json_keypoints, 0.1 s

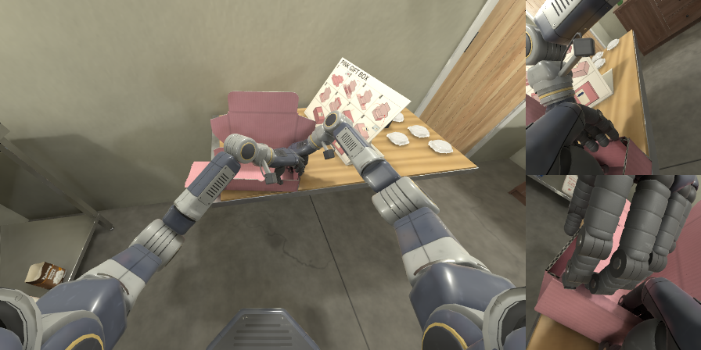R 634 -126 796, 0 -3 -100, 12 99 -3, 10, tips 15 34 124, 21 58 126, 4 60 125, -12 63 121, -27 60 109. L 545 -93 859, 10 -21 -97, -42 88 -23, 56, tips 15 -11 124, 21 -83 125, 4 -82 124, -12 -82 122, -28 -85 109. Base. Head 0 49. Camera 112 0 1365, 66 0 -75, 0 -100 0
{"right": {"points": [634.7, -123.4, 915.5, 632.6, -141.1, 796.0, 636.2, -111.8, 795.2], "thumb": [14.8, 34.3, 124.1], "index": [21.3, 57.7, 125.6], "middle": [3.8, 59.8, 125.3], "ring": [-12.1, 62.6, 121.4], "little": [-27.3, 60.5, 109.2]}, "left": {"points": [533.2, -67.7, 975.6, 529.1, -59.3, 850.1, 561.3, -126.1, 867.6], "thumb": [15.4, -11.1, 124.1], "index": [21.3, -82.6, 125.4], "middle": [4.1, -81.9, 124.2], "ring": [-12.2, -82.5, 121.7], "little": [-27.6, -84.7, 108.9]}, "base": [0.0, 0.0, 0.000], "head": [-0.001, 0.852]}

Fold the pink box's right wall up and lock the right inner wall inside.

{"right": {"points": [634.6, -123.5, 915.1, 632.5, -140.2, 795.5, 635.9, -113.1, 794.8], "thumb": [15.1, 35.4, 124.0], "index": [21.2, 56.6, 125.3], "middle": [4.3, 59.4, 124.4], "little": [-27.1, 59.8, 109.1]}, "left": {"points": [535.7, -67.3, 962.7, 530.8, -56.5, 837.4, 560.1, -124.8, 853.4], "thumb": [14.3, -11.1, 124.2], "index": [21.5, -82.6, 125.5], "middle": [4.1, -82.1, 125.1], "ring": [-12.1, -82.6, 121.7], "little": [-26.9, -84.8, 108.9]}, "base": [0.0, -0.1, 0.000]}
